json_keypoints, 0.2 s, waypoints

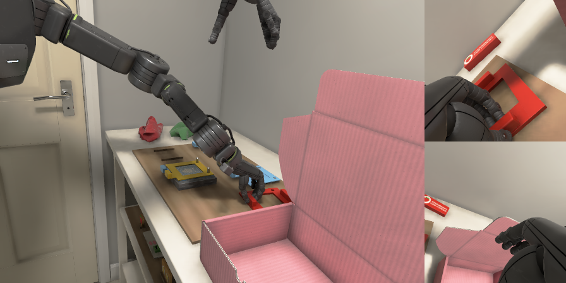R 575 7 1271, 0 0 -100, 100 0 0, 81, tips 13 -10 103, 18 89 104, 3 90 105, -11 90 102, -24 88 86. L 643 145 888, 10 4 -99, -93 -36 -10, 8, tips 15 -30 105, 19 -51 104, 4 -51 103, -11 -62 103, -23 -64 92. Base. Camera 549 -515 1262, -2 95 -33, 100 5 7
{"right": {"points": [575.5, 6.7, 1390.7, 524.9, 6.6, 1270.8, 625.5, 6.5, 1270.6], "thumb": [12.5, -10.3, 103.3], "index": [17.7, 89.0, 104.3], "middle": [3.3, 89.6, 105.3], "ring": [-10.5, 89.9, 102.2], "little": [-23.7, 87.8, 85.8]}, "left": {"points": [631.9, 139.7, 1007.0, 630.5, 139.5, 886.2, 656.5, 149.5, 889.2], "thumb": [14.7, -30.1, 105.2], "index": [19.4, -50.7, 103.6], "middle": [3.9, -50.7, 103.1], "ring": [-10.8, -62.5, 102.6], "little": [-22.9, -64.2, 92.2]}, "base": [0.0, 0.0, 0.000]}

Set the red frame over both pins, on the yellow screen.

{"right": {"points": [575.4, 6.8, 1390.7, 524.8, 6.6, 1270.8, 625.4, 6.6, 1270.6]}, "left": {"points": [631.9, 139.7, 1007.0, 634.3, 141.1, 886.7, 652.9, 148.2, 888.8], "thumb": [13.6, -54.5, 96.3], "index": [18.2, -39.6, 98.5], "middle": [3.8, -40.7, 97.0], "ring": [-10.8, -62.7, 102.5], "little": [-22.8, -64.1, 92.2]}}
